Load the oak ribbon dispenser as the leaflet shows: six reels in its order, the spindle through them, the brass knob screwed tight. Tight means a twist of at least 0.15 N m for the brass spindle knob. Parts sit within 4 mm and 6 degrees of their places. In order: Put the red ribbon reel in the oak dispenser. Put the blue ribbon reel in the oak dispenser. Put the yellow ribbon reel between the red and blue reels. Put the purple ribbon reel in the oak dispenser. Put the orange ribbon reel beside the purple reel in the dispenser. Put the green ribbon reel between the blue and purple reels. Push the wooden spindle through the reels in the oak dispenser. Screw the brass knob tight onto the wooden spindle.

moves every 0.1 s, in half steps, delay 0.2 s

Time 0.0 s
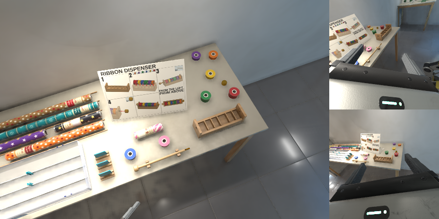C563 R648678290437524574575494566110e700733235 L482722257557527578567539437110e484759177

hold
B503500501
B511500505
B522500510
B532500515
B541501519
B550501523
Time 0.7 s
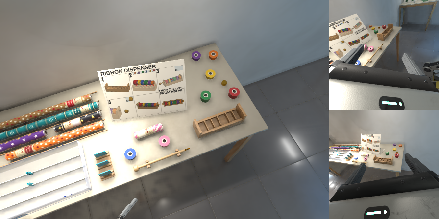C563 R643677300435524572573494568110e696733247 L477722263554527579569539439110e482759183

B556501526
B561502529
B564502530
R497500501 L498500499 B566502531
B566502531
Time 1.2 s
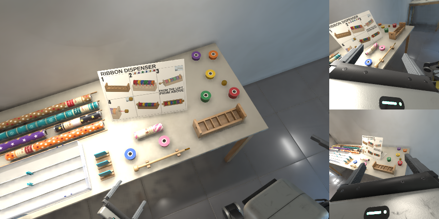C563 R621678335428524565566494575110e679733288 L460722281546527585575539447110e474759202

B563502530
B559502528
B554501525
B547501522
B538501518
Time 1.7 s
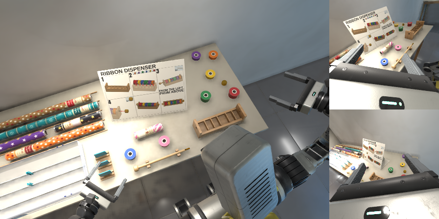C563 R593678371421525557557494582110e657733330 L439722299536527589581539455110e462759222

R501498496 L501500498 B529500514
B519500509
B509500504
hold
hold
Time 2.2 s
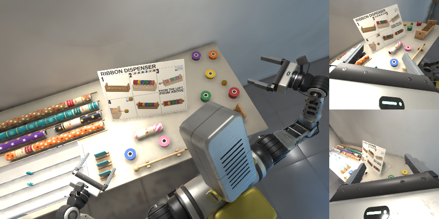C563 R580678385419525553553494584110e646733347 L430722306532527591583539459110e456759230

hold
hold
hold
R500508500e500508500 L500508500e500508500
R500524500e500524500 L500524500e500524500
R500538500e500538500 L500538500e500538500
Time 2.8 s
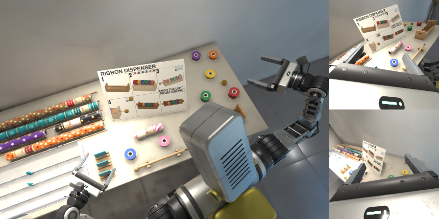C563 R580678384419524553553494584110e646733346 L431722305532527591582539459110e456759229

R500542500e500542500 L500542500e500542500
R500538500e502538501 L500538500e497540501
R500524500e502524501 L500524500e497526501
R500508500 L500508500
hold
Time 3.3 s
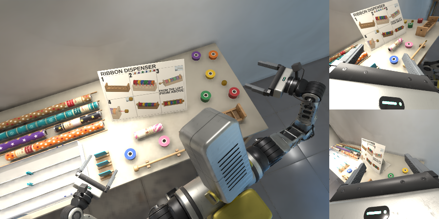C563 R580688384419524553553494584110e646743346 L430732305532527591583539459110e456769230

hold
hold
hold
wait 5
R503516508498502495468
R510536519495502490500
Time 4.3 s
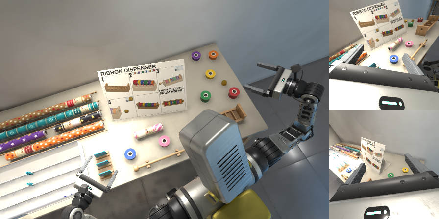C563 R580688384419524553553494584110e646743346 L430733305532527591583539459110e456769230

R517564528489504483500
R523590535484508475500
R526606538483508477500
R528612539484508481500
R531614537484508485500
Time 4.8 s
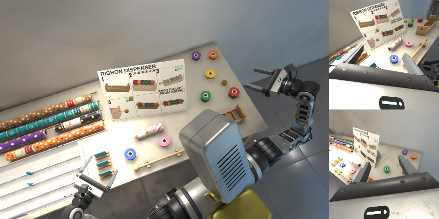C563 R584704391426541553556493583078e645750341 L430733305532527591583539459110e456769230

R529612537485506488500
R525610535488504491500
R523612536488504491500
R520612538489502494500
R516610536491498495500
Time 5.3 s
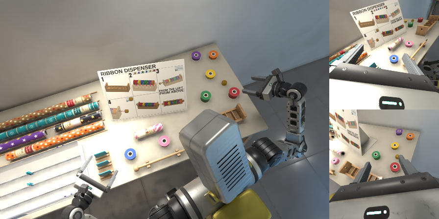C563 R592736401434556551559497580078e641761328 L430733305532527591582539459110e456769230

R509604533493498495500
R501592530496498499500
R493568523498500499500
R487544517
R488524510
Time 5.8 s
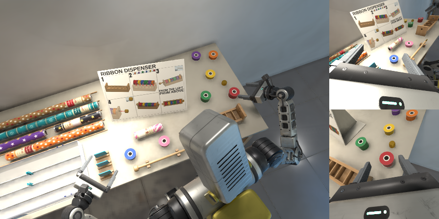C563 R594764411436561546558500581078e637766323 L430733305532527591582539459110e456769230

R493512506500500500500
R497504501
hold
hold
hold
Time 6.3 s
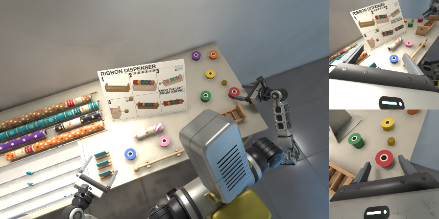C563 R592769412436562546558500581078e636767323 L430733305532527591583539459110e456769230

hold
hold
R501500498
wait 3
R494510504
R488522508
R484530513
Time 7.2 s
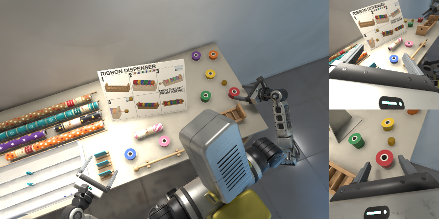C563 R591769412436562546558500581078e636767323 L430733305532527591582539459110e456769230

R482534513
R483532511
R488524508
R493514506
R497506503500500500469
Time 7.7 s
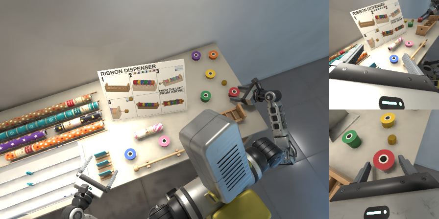C563 R587777415436562546558500581078e633769324 L430733305532527591583539459110e456769230

hold
hold
hold
R500498500
R500484500
R499466497497502501500
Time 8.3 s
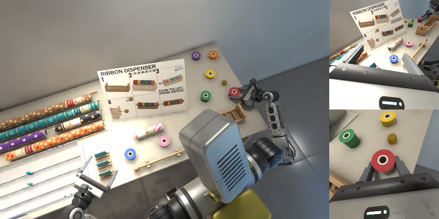C563 R586778416436562546558500581056e633769324 L430733305532527591583539459110e456769230

R489452489484506509500
R479446481469512518500
R471450476462516522500
R468460473455520523500
R466464470451522522500
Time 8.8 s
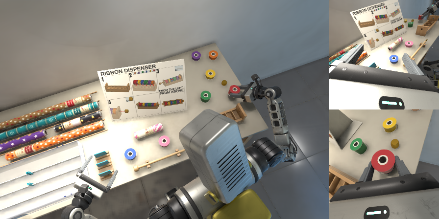C563 R584767413433563540563518576056e635766329 L430733305532527591582539459110e456769230

R467468468452522520500
R465472468452522518500
R464476465451524518500
R463480462451526516500
R464482461453528512500e491504514
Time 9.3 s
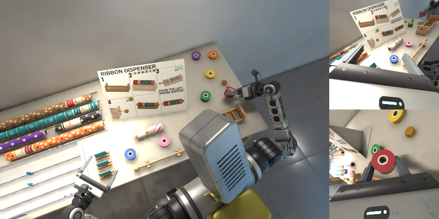C563 R574758404428565525569559543056e634764335 L430733305532527591583539459110e456769230

R462484460451528511500
R461486457451528511500
R461486457452528509500
R461486457450528507500
R461488457451530505500
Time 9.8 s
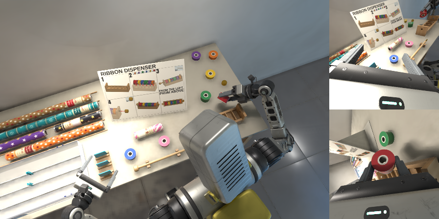C563 R564754393427567514566574493056e632765339 L430733305532527591583539459110e456769230

R461490455452530503500
R461490455451528500500
R461490455448526495500e486492531
R462492453449524493500e488484536
R462494453450524490500e511464538
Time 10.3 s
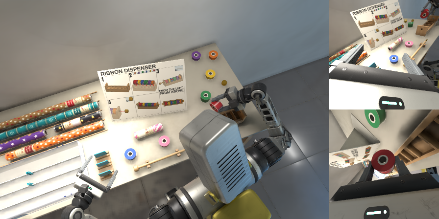C563 R553751380428570502557560443056e629763345 L430733305532527591582539459110e456769230

R465496452450524485500e509458544
R465498452451524482500
R466500455457524479500
R470504461465522480500
R480516473475516486500
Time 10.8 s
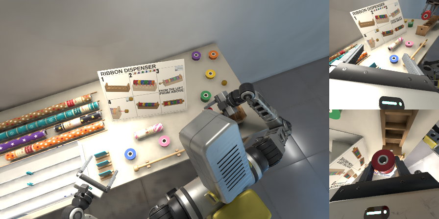C563 R543750367438576483545518413056e628754357 L430733305532527591583539459110e456769230

R490524486487508495500
R498520495494504498500
R500512500
R500506500
hold
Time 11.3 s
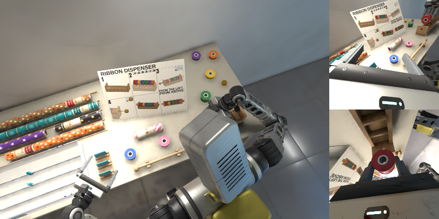C563 R540754362443579477536500407056e626755358 L431733305532527591582539459110e456769230

hold
hold
R497514501
R497532501
R498548499
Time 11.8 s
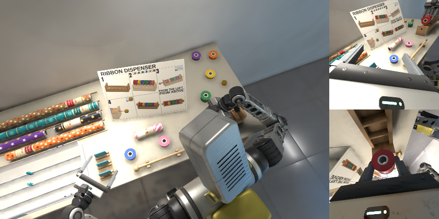C563 R539756362443579478536500407056e626756357 L430733305532527591583539459110e456769230

R498556499e509524465
R498550499
R500536500
R500520500
R500510500500500500522
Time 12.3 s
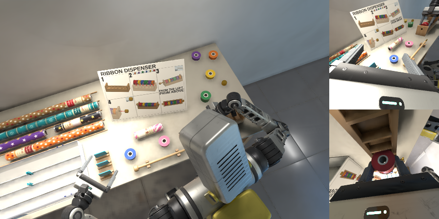C563 R539769362443579477536500407056e629760350 L430733305532527591583539459110e456769230

hold
hold
hold
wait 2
R500484500
R500462500
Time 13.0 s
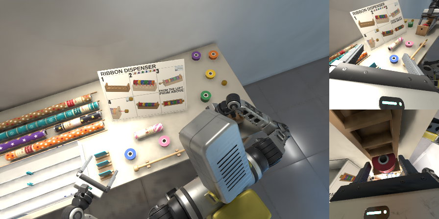C563 R539770362443579477536500407078e629760349 L430733305532527591582539459110e456769230

R498432499502500501500
R496408499506496502500
R486400497515486506500
R475400493525476512500e465448570
R467406492535470515500e461446564
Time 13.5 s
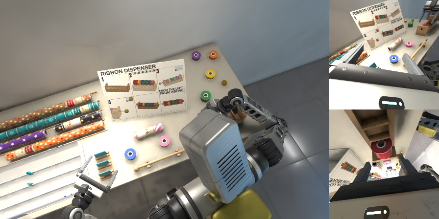C563 R538753362442579479539504408078e623754361 L430733305532527591582539459110e456769230

R467414492539468515500e451452556
R465422491540468513500e452444552
R461432490542468514500e455446545
R453450484543468512500
R442472478545470511500
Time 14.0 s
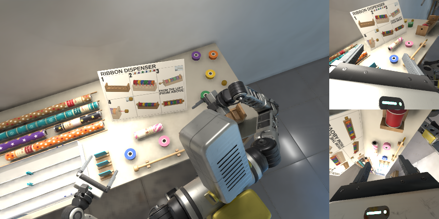C563 R529729359437577489560539430078e610739377 L430733305532527591583539459110e456769230

R433494474546472509500
R426514470547474507500
R423530466545476504500
R420540463544478502500
R420548463542480501500
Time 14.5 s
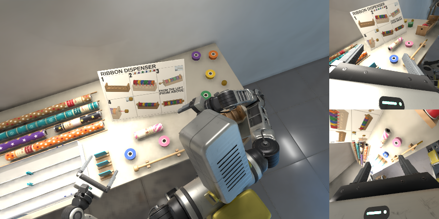C563 R512726352432573504570566472078e590735381 L431733305532527591583539459110e456769230

R420552463543480499500
R422552462544480496500
R424550463543478493500
R428550464544476491500
R432548466545476489500
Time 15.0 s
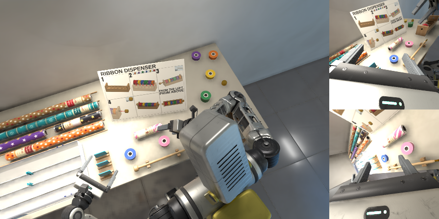C563 R490740341431570520572567516078e568735378 L430733305532527591583539459110e456769230

R436544465544474487500
R441540465542472486500
R444538468541470483500
R447536469541468481500
R449536470541468481500
